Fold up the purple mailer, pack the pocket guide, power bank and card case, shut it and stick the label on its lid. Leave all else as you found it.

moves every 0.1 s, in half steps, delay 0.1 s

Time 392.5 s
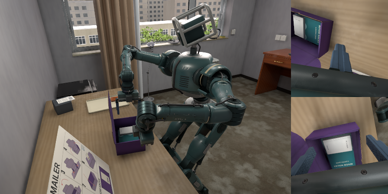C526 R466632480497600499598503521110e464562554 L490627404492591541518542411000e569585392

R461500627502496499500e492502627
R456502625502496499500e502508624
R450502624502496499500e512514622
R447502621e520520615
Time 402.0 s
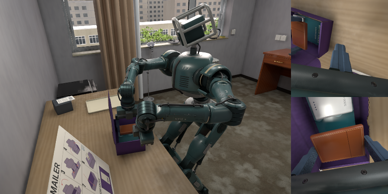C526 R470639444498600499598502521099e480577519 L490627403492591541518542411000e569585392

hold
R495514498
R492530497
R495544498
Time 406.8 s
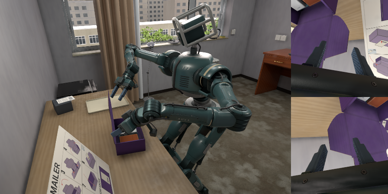C526 R445616487452563439579501438056e464568594 L461618411433565536452500412056e574590391

R479526477 L473526518
R491518482 L483518515
R499514485500504500477 L492516515500498500478
R518508491502518499500e495496462 L514508515499482498500
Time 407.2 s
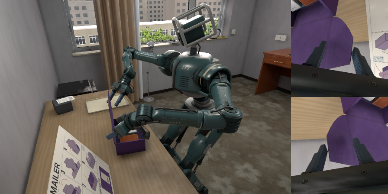C526 R441622482451563440579501438056e462572589 L456624415433565536452500412056e568593392

R535500498503534496473e495486446 L532500515498466496469
R538498496510540488500 L533498521496462484500
R529502495518540478482 L524502521494462470479
R521506494522540469500 L518504518495462462500
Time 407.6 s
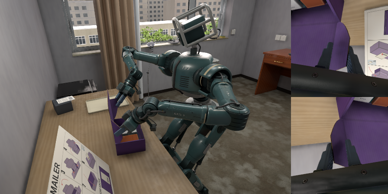C526 R447622481443569456561500421021e460570578 L462624418433572518474500403024e573590391

R522504491520540465492 L516504519496462462490
R523502488518538464500 L516504519498460461500
R522504487515538463491 L513502522500462460490
R521504483512534465500 L511502526502466463500
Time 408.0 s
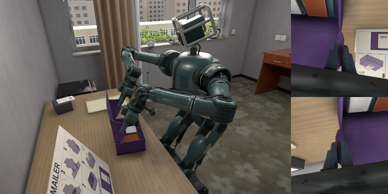C526 R452623479455588482535499407006e461567563 L465625422454589499504501400006e562583393

R517506485511530468500 L510504520503470467500
R510510493507518479500e505502475 L509508509502482477500
L505512502501494488500
R505514502
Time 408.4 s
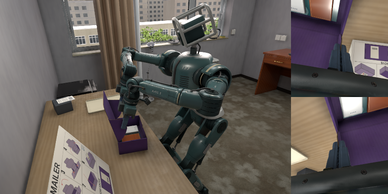C526 R455622476468594494519500402001e463567554 L466624426470595494520500402001e551579398

hold
R505514502500500496500 L506514499500500496500
R515522504496500509500 L516522501497500508500
R525532505494500523500 L525530501496500522500
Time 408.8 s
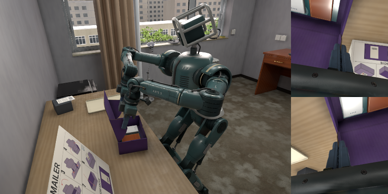C526 R455622476465593493519500402001e463566553 L467624426467594493521500402001e552579398

R528540506492500529500 L528538502495500530500
R526546507492500529500 L526544503493500530500
R523550506492500529500 L523548502495498530500
R521552505493500526500 L521550501496500527500
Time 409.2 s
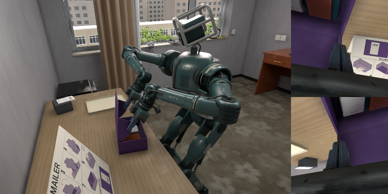C526 R461627477440579488519499402002e465564551 L472629427442581488520500402001e565584393

R518554504493500526500e508516462 L517552498496500527500
R513554504495498525500e511520456 L515552499496500527500
R511546504496498518500e511522463 L511544499498500519500
R506534504498500510500 L508532498500500509518
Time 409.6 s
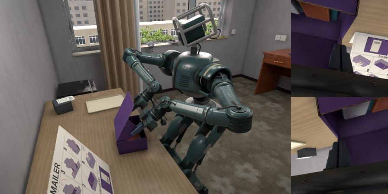C526 R464634477421559484519498402002e467567541 L476636428423561484520500402001e577592391

R502524504 L504522498503500501500
R501518502 L501514497
hold
hold
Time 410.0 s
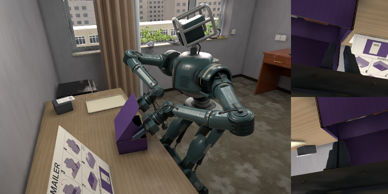C526 R465636478418555484518498402001e469569537 L477639427421559484520501402019e579595391

hold
L522486504502500490500
L547470510504500480500
R496512502 L559464511504500478500
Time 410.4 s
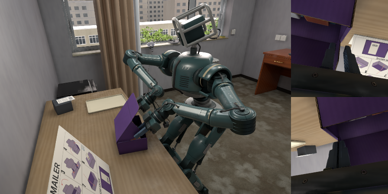C526 R465636478418555484518498402001e469569537 L480636428424563485520501402019e580594391

L555468506504500478500
Re495506507 L538478486505500479500e528474502
L520486465507498483540
L509492451521494485540
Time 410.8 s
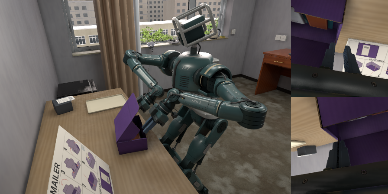C526 R465636478418555484519498402001e469569537 L490630427435575487521501402020e587588390

L502496445541490484540
L492498453560486481540
L484500468573482477540
L477502480579482474532
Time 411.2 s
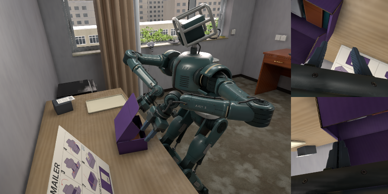C526 R465636478418555484519498402001e469569537 L490629416446584510531531410056e592587391

L473506491581482475500
L470506504581480475500
L470508511580480473500
L471508517580480473500e454524503
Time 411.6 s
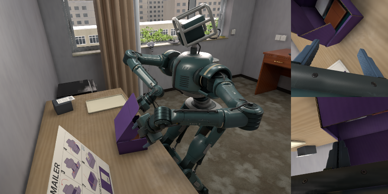C526 R465636478418555484519498402001e469569537 L484630416459574553553567448084e584589390

L471508519580480476500
L477506516566482480500
L482504513552486483500e479542506
L484504513545490486500e482548509
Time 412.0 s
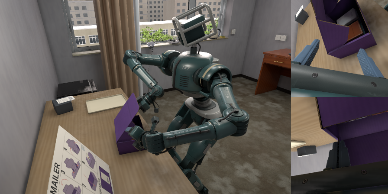C526 R465636478418555484519498402001e469569537 L479631419460545580570571495084e574596391

L487506509538490487500e487548509
L491504504523494493500
L496502502508498498500
L498500501
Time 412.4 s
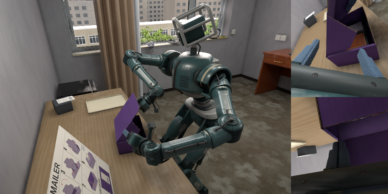C526 R465636478418555484519498402001e469569537 L477632421459529586575565514084e572605393

hold
L498502505499500498500
L497498529502500495500e505508502
L497496551503500492490e506520504
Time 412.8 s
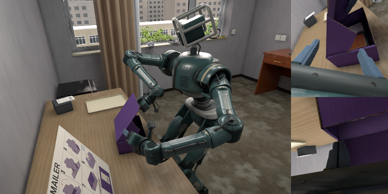C526 R465636478418555484519498402001e469569537 L477631422459529586576564515084e572605393

L496496554501500493500e506518504
L496496540502500495500e502514504
L496498527501500497500e499510503
L496502518
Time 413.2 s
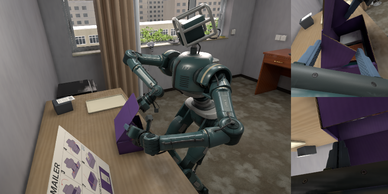C526 R465636478418555484519498402001e469569537 L476630433460530587579560515074e573608394

L496500509
hold
L500502500
L500502500500500500481
hold
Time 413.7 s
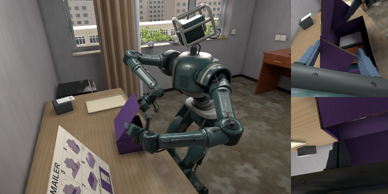C526 R465636478418555484519498402001e469569537 L476630435460530587579560515074e573609394

hold
hold
R496510502502500495519
hold
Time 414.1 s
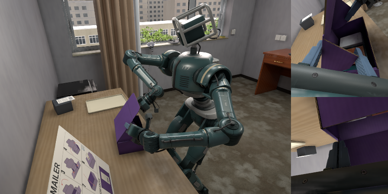C526 R465637478418555483519498402001e469569537 L476630435459529587578560516064e573609394

R496508502
hold
hold
hold
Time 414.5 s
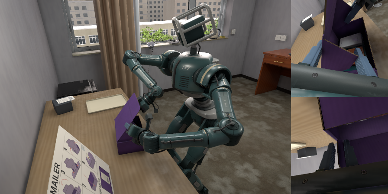C526 R464638478420557484519498402020e468569538 L476630435460529587578560516064e573609394

hold
hold
R523486506502500490500
R548470511504500482500
R559464515505500479500e503474510
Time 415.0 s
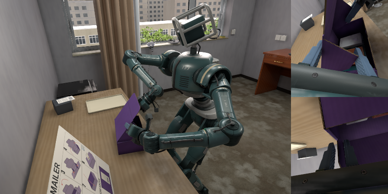C526 R467636478422560484519498402020e468569539 L476630435460529587578560516064e573609394

R554468518507500479500
R530476528506500481500
R504482543503500483480
R488464569503500483500
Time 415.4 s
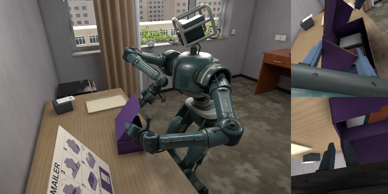C526 R477629483432572486519499402020e468564543 L476630435460529587578560516064e573609394

R484434584504500480500
R481404556508500471500e494460613
R479384517511500463500e508460579
R482376487511498459500e513468534
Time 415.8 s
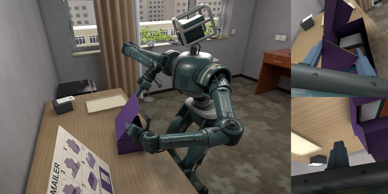C526 R474616497445583488519499402000e464558565 L476630435460528587578560516064e573609394

R487384466511498459500e512474489
R497420428508500467500e516480434
R509462388506500477500e523488390
R514492368e534496371
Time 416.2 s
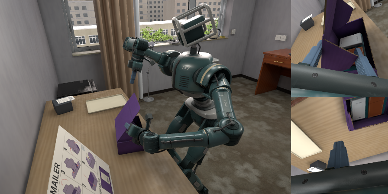C526 R472592489472596493520499402000e467552564 L476630435460529587578560516064e573609394

R517506366e545502372
R516518376498500501500e550512385
R511530389500500500500e550522399
R506546414499500498500e537530423
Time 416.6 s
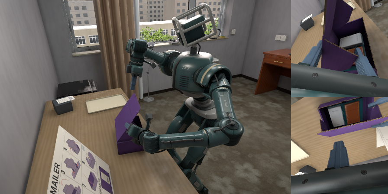C526 R476592462478597495520500402000e476553537 L476630435460529587578560516064e573609394

R506556441499500498500
R517554471498500505500
R533546495495500516500
R536546504493500521500
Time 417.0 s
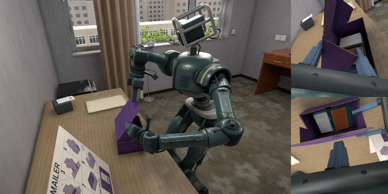C526 R478602448479598495520500402000e481559525 L476630435460529587578560516064e573609394

R530552505496500522500
R517558503496500522500
R503560501495500521500
R490560498496500522500e504508491
